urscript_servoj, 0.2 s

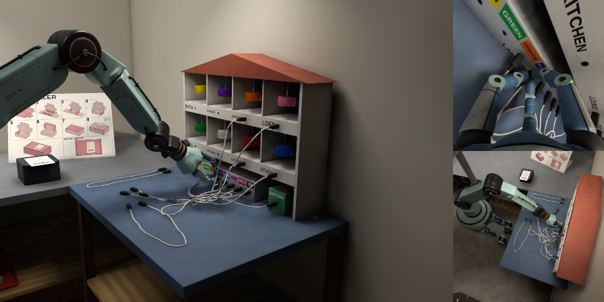R joints -10 42 89 49 -16 20, 710 81 43, 76 -6 -64, 25 -89 38, 10, tips 0 -9 146, 13 8 147, -11 10 146. Torso joints 208. Base. Camera -17 -975 454, 58 78 -24, 80 -59 1
servoj([-0.1732, 0.7379, 1.5543, 0.8577, -0.2841, 0.3544])
rq_move(237)
set_thumb([0.000, -0.009, 0.146])
set_index([0.013, 0.008, 0.147])
set_middle([-0.011, 0.010, 0.146])
set_torso([0.208])
set_base([0.000, 0.000, 0.0000])

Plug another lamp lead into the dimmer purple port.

servoj([-0.1508, 0.7442, 1.5491, 0.6564, -0.2569, 0.5037])
rq_move(255)
set_thumb([0.000, 0.003, 0.140])
set_middle([0.001, -0.005, 0.138])
set_base([0.000, 0.000, -0.0001])
